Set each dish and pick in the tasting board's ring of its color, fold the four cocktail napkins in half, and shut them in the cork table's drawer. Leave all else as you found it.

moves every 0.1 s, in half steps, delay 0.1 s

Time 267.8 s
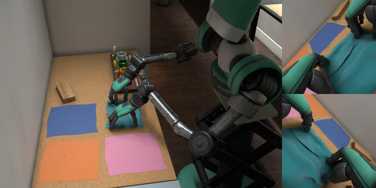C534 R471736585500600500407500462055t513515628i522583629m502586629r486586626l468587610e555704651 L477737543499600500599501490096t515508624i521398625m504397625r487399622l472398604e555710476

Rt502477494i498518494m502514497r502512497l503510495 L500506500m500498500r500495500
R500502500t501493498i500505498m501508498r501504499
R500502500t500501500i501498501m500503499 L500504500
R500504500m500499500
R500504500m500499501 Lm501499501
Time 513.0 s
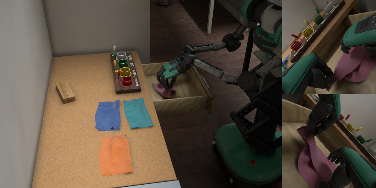C534 R536760671476597497411477461066t515506624i521587625m504587625r488588622l473590609e643723723 L536751642494600499597506478000t514463625i519450626m505450626r488453622l472451609e627708581

R505508480497510510500
R503508478496512512500
R503508480495510511500
R502508484495508509500
R502508488497508508500
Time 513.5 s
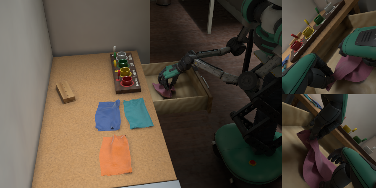C534 R536762666467594496410467470066t515506624i521587625m504587625r488588622l473590609e649727715 L536751642494600499597506478000t514463625i519450626m505450626r488453622l472451609e627708581

R501506490
R501502492500504502500
R500500498500502502500
hold
R500500500
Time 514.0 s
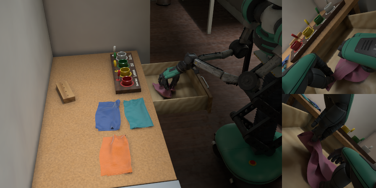C534 R536763664463593496411463475066t515506624i521587625m504587625r488588622l473590609e651728711 L536751642494600499597506478000t514463625i519450626m505450626r488453622l472451609e627708581

hold
hold
R500498502t500495500i500506500m500506500r500506500l500503499 L498500500
R499496504500498498500t500489500i500511500m500511500r500511500l500507497 L494500497500500502500
R499494506501498496500t500484499i500513500m500516500r500512500l500511495 L488500496
R499492508501498494500t500486499i500510500m500514500r500512500l500510495 L483500494500502502500
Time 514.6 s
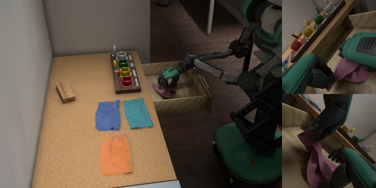C534 R536763664464593495411464474082t515499625i521595626m504595625r488596622l473594607e651728711 L535751642493600499597506478000t514463625i519450626m505450626r488453622l472451609e627708581

R499492508501500494500i500506499r500509500 L481500493500502502500
R499492510501500494500i500504499l500503499 L479500491500502502500
R499492510501500494500 L479500491499502504500
R496492512501498494500 L479500491
R496492512501498494500l499501499 L481502493500502502500
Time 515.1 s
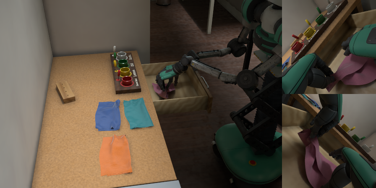C534 R536761667468595496409469473096t515488623i521605625m504606625r487607622l473603603e649727714 L530751640491600499597508476000t514463625i519450626m505450626r488453622l472451609e625706582

R496494514501498492500 L481504492500502502500
R496496512 L483508490499502504500
R495496509501500494500 L485510490499502506500
R495498507503500494500 L489516493499500508500
R495496507503500492500 L495520495499500508500
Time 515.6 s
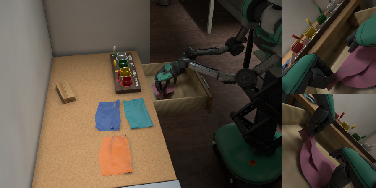C534 R535760669474596496408474472096t515488623i521605624m504606625r487607622l472601604e646726716 L526753638488599498596511475000t514463625i519450626m505450626r488453622l472451609e624705582

R497498506501500492500 L501522496499500506500
R497498506501500494500 L505522495499500506500
R497500506501498494500 L506522497
R495498505501498494500 L510522497500502502500
R495498505501500494500 L512518500
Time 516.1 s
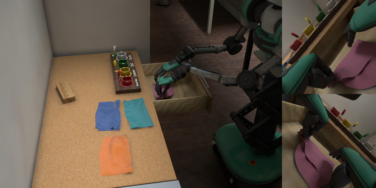C534 R534760671479598497406480471096t515488623i521605624m504606625r487607622l472601604e643725717 L526759637484599498596515475000t515463625i519450626m505450626r488453622l472451609e626707582

R495498507501500494500 L514516500500502498500
R495500507501500494500 L514516500500504498500
R495500507501500494500 L516514500501504496500
R495500505501500494500 L518514500501504496500
R495498507501498494500 L516510500501502494500
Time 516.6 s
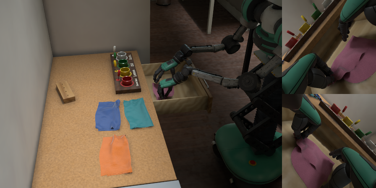C534 R533760673485599498406485471096t515488623i521605624m504606625r487607622l472601604e640723717 L530763637486599498595513472000t515463625i519450626m505450626r488453622l472451609e628709581

R495500507501498492500 L516512498499502494500
R495500507501500492500 L516510500499502492500
R493498507501500494500 L518508500501502492500
R495500507501500494500 L516506502501502492500
R495500505 L514506500501500494500
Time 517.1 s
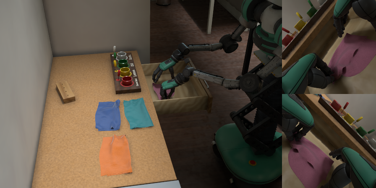C534 R532760674491600498405490470096t515488623i521605624m504606625r487607622l472601604e636722718 L534765637491600499595508470000t515463625i519450626m505450626r488453622l472451609e630710580

R498498504501500496500 L510504501501500496500
R498500504 L508502499501500496500
hold
hold
hold
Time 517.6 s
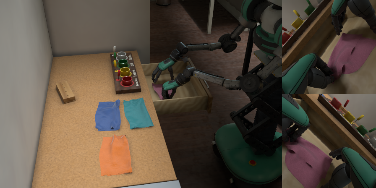C534 R531760675493600499405493470096t515488623i521605624m504606625r487607622l472602604e634721718 L536766637495600499595505470000t515463625i519450626m505450626r488453622l472451609e630710579

hold
hold
hold
hold
hold
hold
hold
hold
hold
hold
hold
hold
hold
hold
Rl500502499
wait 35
R500502498
R500506498500502500500
R501512494500504500500
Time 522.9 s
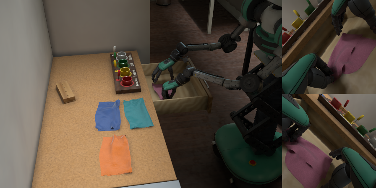C534 R531760675493600499405493470096t515488623i521605624m504606625r487607622l472604602e634721718 L536766637495600499595505470000t515463625i519450626m505450626r488453622l472451609e630710579

R499518492500506500500
R499520490500506500500
R499520490500506500500
R501518490
R501516492500504500500
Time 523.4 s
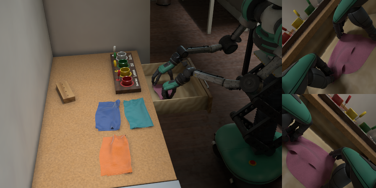C534 R531765673493600499403493475096t515488623i521605624m504606625r487607622l472604602e635722715 L536766637495600499595505470000t515463625i519450626m505450626r488453622l472451609e630710579

R501510496
R500506498500502500500
R498502498500502500500
hold
R500498500
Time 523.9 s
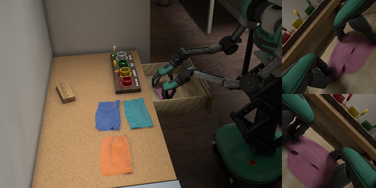C534 R531767672493600499403493477096t515488623i521605624m504606625r487607622l472604602e635723713 L536766637495600499595505470000t515463625i519450626m505450626r488453622l472451609e630710579

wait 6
R500500500
R500502500
hold
R500502500
R500502500
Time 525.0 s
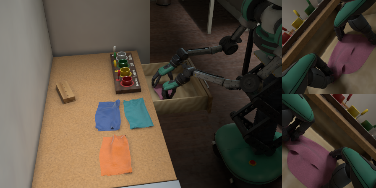C534 R531767672493600499403493477096t515487623i521605624m504606625r487607622l472604602e635723713 L536766637495600499595505470000t515463625i519450626m505450626r488453622l472451609e630710579

hold
R500502500
hold
R500502500
Rt501501500
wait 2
Rt501502500
hold
R500502500t501502501
Rt500503501
Rt500504501
hold
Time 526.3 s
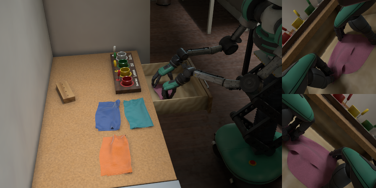C534 R531768672493600499403493477096t516488623i521605624m504606625r487607622l472604602e635722713 L536766637495600499595505470000t515463625i519450626m505450626r488453622l472451609e630710579

hold
hold
hold
hold
hold
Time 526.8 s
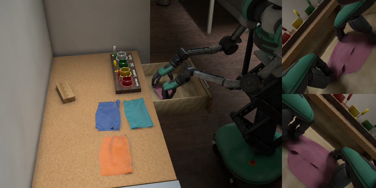C534 R531768672494600499403494477096t515490623i521605624m504606625r487607622l472604602e635722713 L536766637495600499595505470000t515463625i519450626m505450626r488453622l472451609e630710579

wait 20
Rt501502500
hold
hold
hold
hold
hold
hold
hold
hold
Rt500501501
hold
hold
hold
Rt500501500
hold
hold
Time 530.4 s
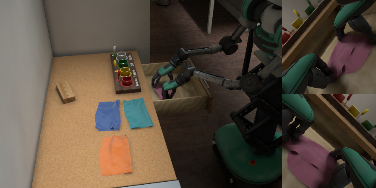C534 R531768672494600499403494477096t516491623i521605624m504606625r487607622l472604602e635722713 L536766637495600499595505470000t515463625i519450626m505450626r488453622l472451609e630710579

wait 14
Rt500513503i500495501m500494500r500494500l500496502
Rt499518502i500489501m500489500r500489500l500492504
Ri500488501m500488500r500489500l500492504
R498502502500500502500i500489500m500488500r500489500
Rt501503500i500489500m500488500r500489500l500494503
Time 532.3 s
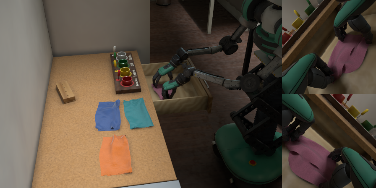C534 R531767672494600499403494477076t514503625i521594626m504595625r488596622l472597606e635722713 L536766637495600499595505470000t515463625i519450626m505450626r488453622l472451609e630710579

Rt501503500i500496500m500495500r500490500l500491503
R498502502499500504500t501503500i500496500m500495500r500496500
Ri500498500r500498500
R500502502t500504500
R500502502r500496500l500496500
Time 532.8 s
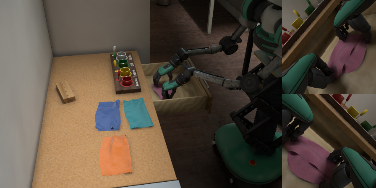C534 R530767672492600499403492477064t515506624i521585626m504585625r488586622l472587609e635722713 L536766637495600499595505470000t515463625i519450626m505450626r488453622l472451609e630710579

R498502502500500502500t500512500i500495500m500497500r500494500l500495500
R498502502t501520498i500491499m500494499l500495500
Rt501520498i500490499m500494499r500496500l500497500
R500500502t500494500i500504500m500502500r500504500l500504500
Rl500506500
R500498500
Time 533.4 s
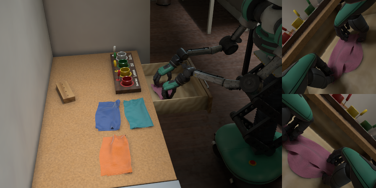C534 R530767673492600499403492477040t516523623i521576625m504580625r488580622l473582610e635723713 L536766637495600499595505470000t515463625i519450626m505450626r488453622l472451609e630710579

Rt500492500
Rt500495500
Rt500495500
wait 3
Rt500499500
R500500500t500502500i500497500m500497500r500497500l500498500
R502498500t500505500i500495500m500495500r500495500l500496500
